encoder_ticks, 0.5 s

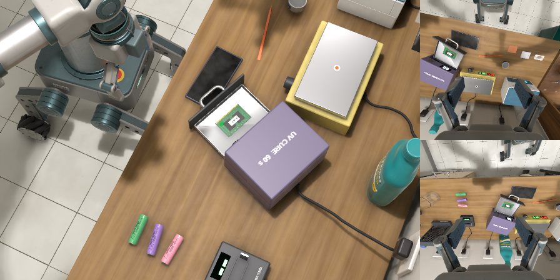R joints 139 74 -123 130 -80 91 -121, 362 -339 336, 12 -6 -99, 12 99 -4, 96. L joints 101 12 -90 81 -80 94 -110, 500 -18 320, 0 0 -100, 0 100 0, 96. Torso joints 424. Camera 651 -745 1314, -12 31 -94, 95 30 -2
3629,2889,646,3525,1138,3085,672,96,3198,2179,1030,2972,1132,3117,797,96,424

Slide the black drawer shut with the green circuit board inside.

3462,2701,641,3597,918,2926,1040,96,3198,2178,1030,2971,1133,3118,798,96,424
